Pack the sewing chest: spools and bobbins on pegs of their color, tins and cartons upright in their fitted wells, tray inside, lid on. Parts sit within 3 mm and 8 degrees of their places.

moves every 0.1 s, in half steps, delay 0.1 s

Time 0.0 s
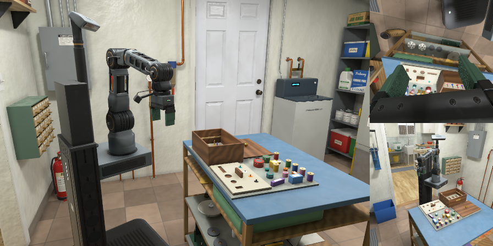C515 R477568496500600500439500579094e420505558

hold
B500500498
B500500494
B500500487
B500500480
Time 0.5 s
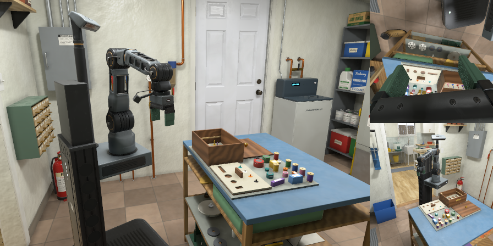C515 R477568495500600500440500580094e420505558

B500500474
B500500469
B500500464
B500500458
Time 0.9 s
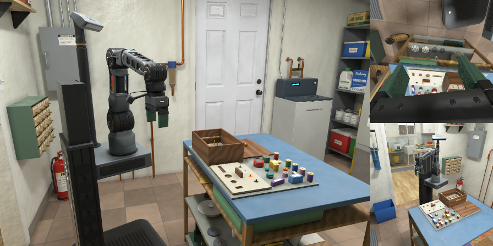C515 R471568489500600500447500585094e420505556

R498500500 B500500453
B500500448
B500500443
B500500438
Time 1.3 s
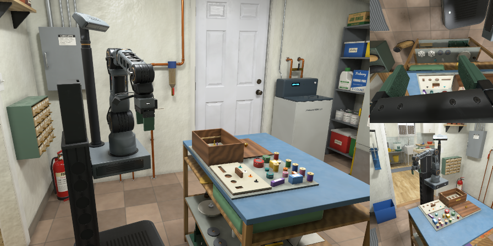C515 R460568479500600500460500592094e420505554

B500500435
B500500431
R500500498 B500500428
B500500424
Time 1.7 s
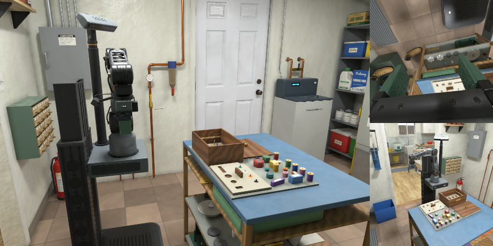C515 R441568468500600500482500598094e419505549

B500500422
B500500420
B500500418
B500500417
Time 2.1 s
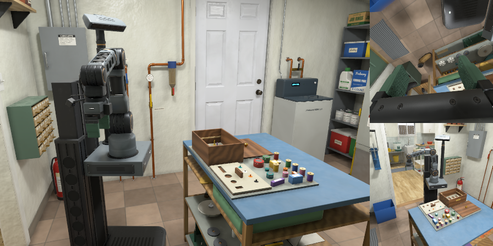C515 R418568461501600500507500600094e417505545

B500500416
B500500416
B500500416
B500500417
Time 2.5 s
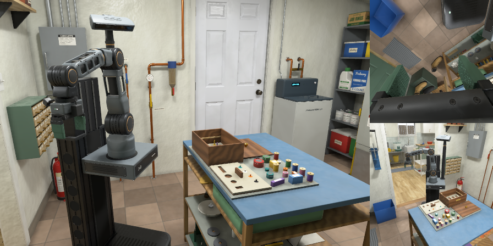C515 R393568460501600500532500595094e414505542

B500500418
B500500419
B500500421
B500500424
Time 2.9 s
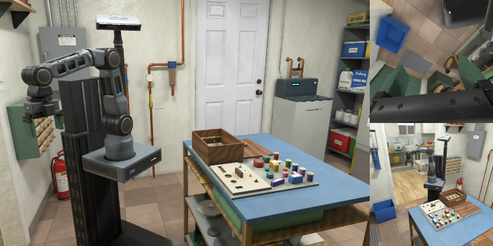C515 R370568465501600500555500584094e410505539

B500500427
B500500431
B500500435
B500500439
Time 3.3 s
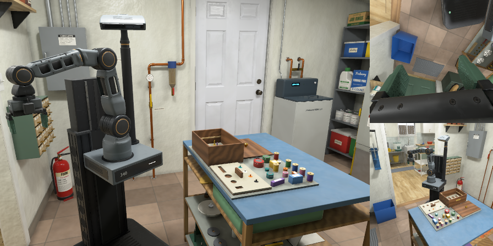C515 R351568474501600500571500570094e406505538

B500500443
B500500447
B500500452
B500500458
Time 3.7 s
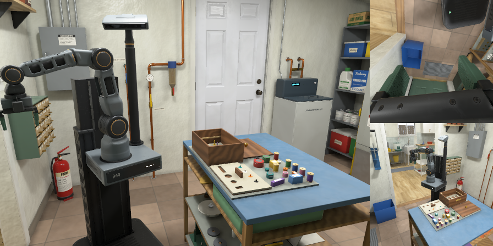C515 R340568482501600500581500559094e404505537

R502500500 B500500464
B500500470
B500500475
B500500481
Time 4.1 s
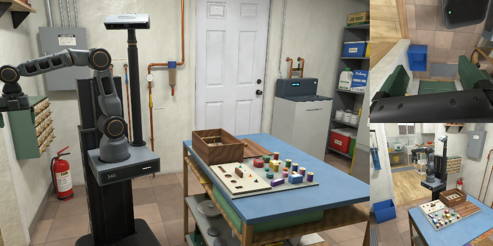C515 R333568490500600500587500550094e402505537

B500500487
R500500498 B500500494
B503500498
B513500498
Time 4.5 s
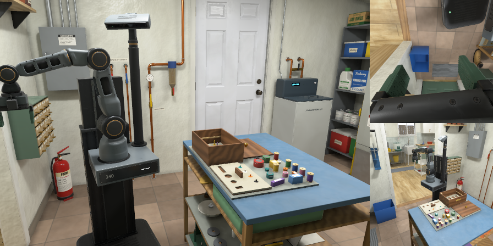C515 R330568492500600500588500547094e401505537

B527500496
B540500494
B549500492
B555499490
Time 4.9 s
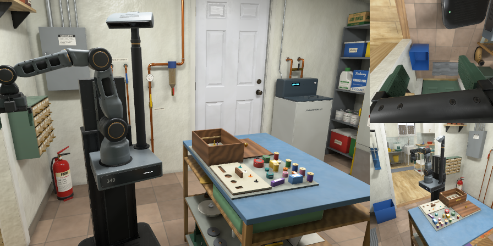C515 R337568478500600499589500545094e408505523

B559499489
B559499491
B554500492
B546500492
